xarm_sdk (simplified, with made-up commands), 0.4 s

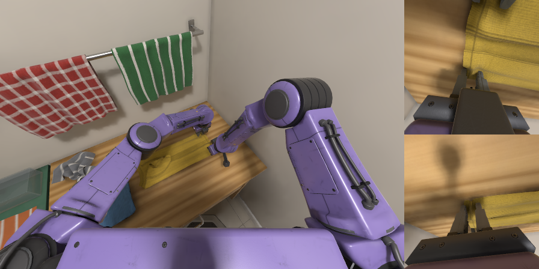R 512 -58 821, 38 23 -90, -51 86 0, 21. L 627 12 819, 19 11 -98, -51 86 -1, 24. Base. Head 0 54. Camera 121 -1 1509, 58 0 -81, 0 -100 0
right.set_servo_cartesian([511.7, -58.1, 821.0, -179.9, 26.1, -149.1])
right.set_gripper_position(190)
left.set_servo_cartesian([627.5, 12.4, 819.0, -179.6, 12.4, -148.9])
left.set_gripper_position(219)
base.move(0.0, 0.0, 0.0)
head.move(0.0, 54.5)

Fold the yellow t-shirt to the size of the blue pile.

right.set_servo_cartesian([506.3, -49.6, 818.0, -180.2, 25.6, -149.2])
right.set_gripper_position(72)
left.set_servo_cartesian([622.6, 20.7, 815.8, -179.7, 12.5, -149.0])
left.set_gripper_position(63)
head.move(0.2, 54.4)
